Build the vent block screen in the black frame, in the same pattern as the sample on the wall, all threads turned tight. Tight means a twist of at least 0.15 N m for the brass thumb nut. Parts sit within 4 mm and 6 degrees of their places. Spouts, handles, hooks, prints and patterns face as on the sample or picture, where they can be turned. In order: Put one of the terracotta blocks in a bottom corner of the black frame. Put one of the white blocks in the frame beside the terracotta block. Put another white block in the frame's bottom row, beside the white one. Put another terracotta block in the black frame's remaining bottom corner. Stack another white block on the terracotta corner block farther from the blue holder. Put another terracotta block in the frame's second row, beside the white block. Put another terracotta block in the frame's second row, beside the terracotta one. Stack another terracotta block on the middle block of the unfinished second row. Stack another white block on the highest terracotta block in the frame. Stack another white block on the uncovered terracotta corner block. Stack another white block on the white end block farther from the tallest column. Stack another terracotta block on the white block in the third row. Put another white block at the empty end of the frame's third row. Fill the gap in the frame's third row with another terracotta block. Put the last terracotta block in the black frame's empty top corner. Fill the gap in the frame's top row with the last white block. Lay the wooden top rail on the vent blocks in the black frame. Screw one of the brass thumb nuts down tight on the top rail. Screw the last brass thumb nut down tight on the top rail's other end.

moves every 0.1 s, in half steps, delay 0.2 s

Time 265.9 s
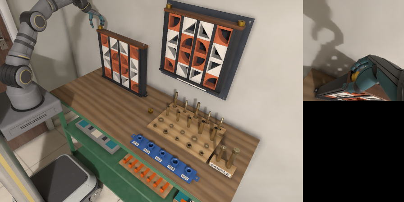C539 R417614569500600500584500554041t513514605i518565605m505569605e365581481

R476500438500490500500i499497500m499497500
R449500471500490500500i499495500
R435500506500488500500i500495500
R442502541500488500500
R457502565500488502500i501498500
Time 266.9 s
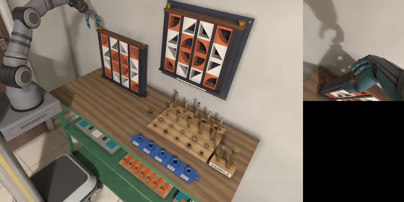C539 R411614570500600500574500567038t513514605i518564605m504564605e363578478

R559500431500490500500
R524498426500488500500
R490500434500488500500m500497500
R455500462500488500500i500495500
R436500494500488500500i500495500
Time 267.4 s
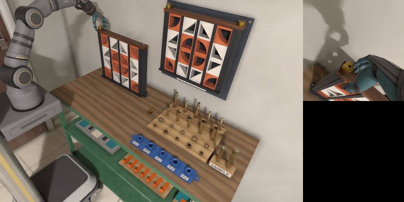C539 R420615559500600500569500573042t513514605i518568605m504568606e366573470

R433500532500488500500i500497500
R444502557500488500500m500499500
R475502569500488502500i501501500
R509504568498488502500m501507501
R551506541498488502500i500502500m500509501
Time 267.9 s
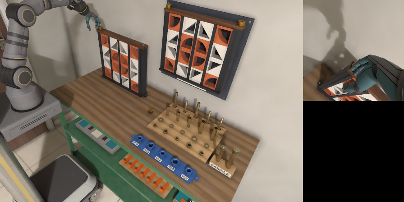C539 R409614563501600501563499578035t513514605i518564605m503559604e363572469

R576506506500488502500i500501500m500507501
R579500470502488500500m500505500
R572500443500488500500
R539498431500488500500m499499500
R503500432500490500500m499497500
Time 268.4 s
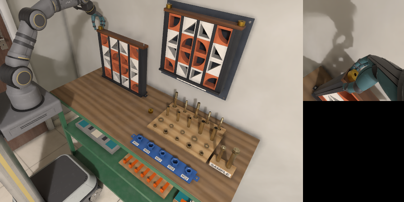C539 R420615565500600500556500583043t513514605i519568605m504569605e370577473

R462498455500488500500i499495500
R436498484500488500500m500497500
R429500519500488500500
R433502548500488500500i501500500
R462502562500488500500
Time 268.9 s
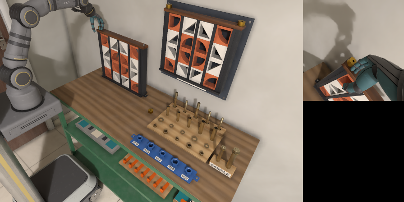C539 R415614557500600501549499587038t513514605i517564605m503565605e366570464

R495504570498486502500m501507501
R542506550498488502500i500501500m501509502
R574504522500488502500m501508501
R585500483500488500500
R583498454500488500500m499501500
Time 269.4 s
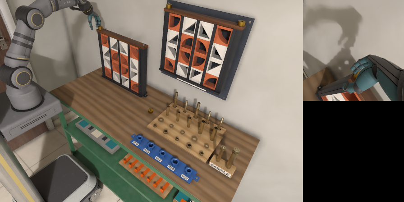C539 R414615567500600500542500591040t513514605i518565605m504567606e370577473

R552498438500488500500m499498500
R517498434500490500500m499497500
R471498448502488500500i500496500
R437498474500488500500i500499500
R423500506500488500500
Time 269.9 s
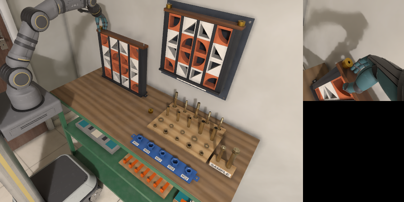C539 R422615557500600500535500594040t513514605i518565605m503566606e373574467

R421500534500488500500
R447502554500488502500m501500500
R479504568500486502500m501506501
R531506556498488502500m501507501
R568502533500488500500m500503500
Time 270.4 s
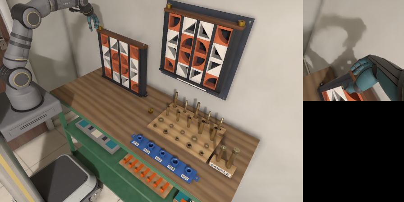C539 R410614562500600501527499596038t513514605i518565605m503564605e370573467

R587500497500488500500m500501500
R591500470500488500500m500499500
R565498448500488500500
R530498437500488500500m500498500
R481498445500490500500i500497500
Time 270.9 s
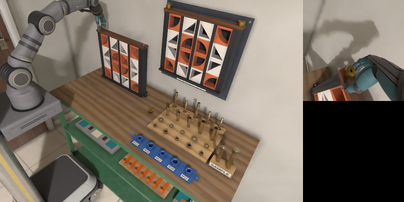C539 R424615563500600500519500598041t513514605i518567606m504566606e380581473

R440498462500490500500i500499500
R419500489500488500500
R413500517500488500500
R436502542500488500500m500501500
R464504562498486502500i500501500m501505501
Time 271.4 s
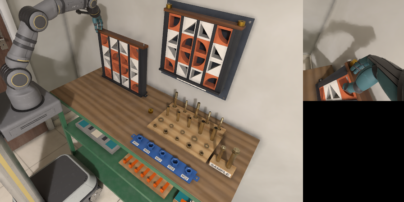C539 R417614556501600501512499599037t513514605i518564605m502561605e374573464

R518506561498486502500m501506501
R558502550500488500500
R560500534500492500500m501500500
R545500524m500499500
hold
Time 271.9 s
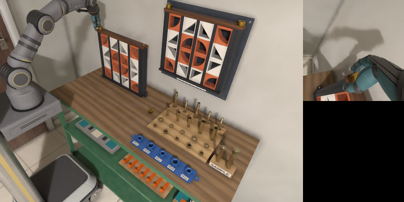C539 R418615567500600500504500600040t513514605i518565605m504567606e380583475

hold
hold
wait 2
R502498500500502500500t500503500i500497500m500497500
R502498500500504500500t500506500i500495500m500494500
R502498500500506500500i500495500
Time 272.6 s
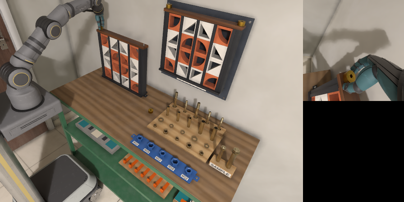C539 R420615569500600500503500600038t513514605i518565605m504565606e382588478

Rt500505500i500495500m500494500
R500498500500504500500t500500499i500495500m500494500
R500500500i500495500m500494500
R500500500500504500500i500495500m500494500
R500500498500506500500m500494500
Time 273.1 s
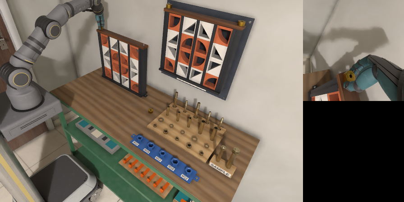C539 R420614569500600500506500600027t513517604i518557606m504556606e381587478

R500500498502516500500i500498499m500499499
R503498496502528500500t501509499i500494498m500498498
R503498496500538500500t502517497i500490497m500495497
R503498496500542500500t502521495i499487496m500493497
R502498498500544500500m500492497
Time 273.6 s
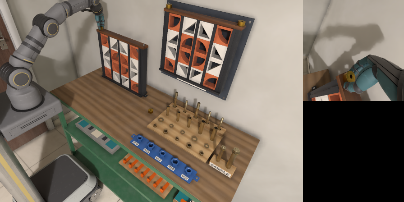C539 R420615569500600500519500598023t512518604i518555605m504554605e379584477

R503498496500546500500t504520495i499486496m500491497
R504498497500546500500i499487496
R504498497500544500500t507520495
R504498497500536500500
R500498498500528500500
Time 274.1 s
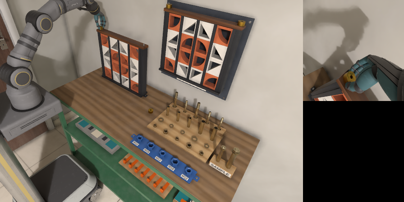C539 R420615569500600500547500588021t509520604i519554605m503552605e373581476

R500498498500520500500t508519494i498486495
R500498498500518500500
R500498498500516500500
R500498498500518500500t510519495
R500498498500524500500
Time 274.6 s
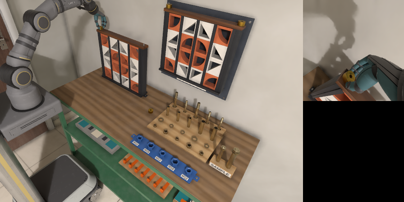C539 R421615569500600500560500580020t508520604i518554605m503551605e371580477

R498498500500532500500
R498498500500532500500
R498498500500526500500t512519495m500494498
R498498498500522500500
R498498498500518500500t514520494
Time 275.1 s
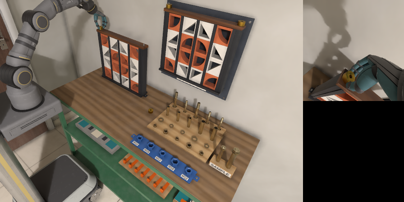C539 R421615569500600500573500568019t507521604i518553605m503551605e368581479

R498498500500518500500
R498498500500516500500
R498498500500516500500t515520494
R498498500500516500500
R500498500500496500500
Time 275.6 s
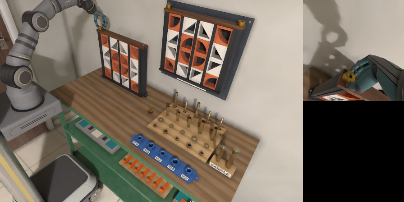C539 R421615568500600501580500560019t507521604i518553605m503551605e367582481

hold
hold
hold
hold
Rt509511498i499492498m500497499
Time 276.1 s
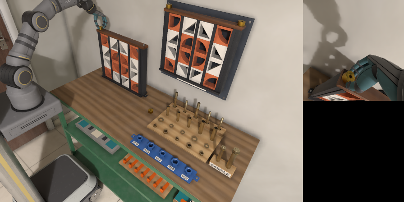C539 R421615568500600501579499562019t508520604i518553605m503551605e368582480

R500496500t501501500i500499500m500499500
Rt500499500i500501500m500501500
R500494500t500499500i500501500m500502500
R499480496t501499500i500502500m500502500
R495464491t501498500i500503500m500503500
R487462478t502493500i500508500m500510500
R473470462t503489500i500514499m500515499
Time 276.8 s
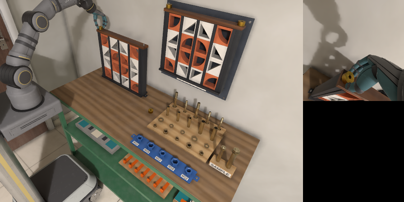C539 R420612568500600501579499561026t508517604i518557606m503554606e368582481

R455482442t503489500i500514499m500516499
R443492424t503494500
R448502421500502500500
R463512425i500501500
R493532429500504502500
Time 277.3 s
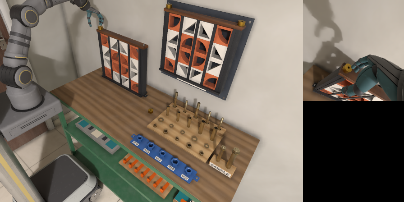C539 R412608558501600501579499561053t512506604i518572605m503572605e360571468

R520550426498504502500
R547570421498506502500
R563584418498508500500
R573592417500510500500
R579596420500510500500
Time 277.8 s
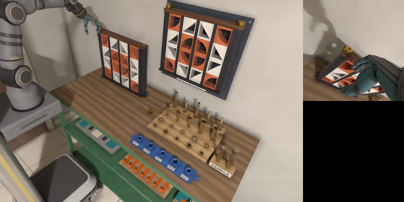C539 R415618543500600501581500559054t512506604i518573605m503572605e358566456

R581598422500510500500
R585598424500512500500
R585598424500512500500
R586598427500512500500
R586598427498512500500
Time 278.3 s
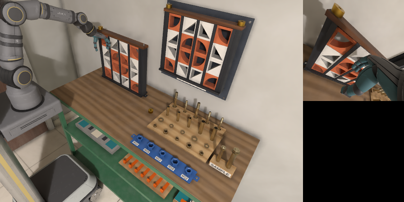C539 R431638527500600501585500552054t512506604i518573605m503572605e361566455

R588600429498512500500
R588600431500512500500
R588600431500512500500
R587600433500512500500
R587602433500512500500
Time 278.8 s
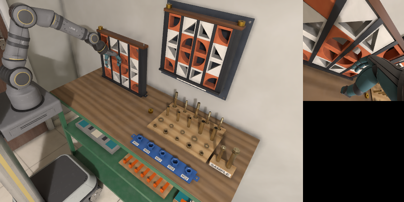C539 R448658513500600500589500545054t512506604i518573605m503572605e371570461

R587602433500512500500
R585602435500510500500
R583602438500510500500
R576600443500508500500
R561588453500506498500
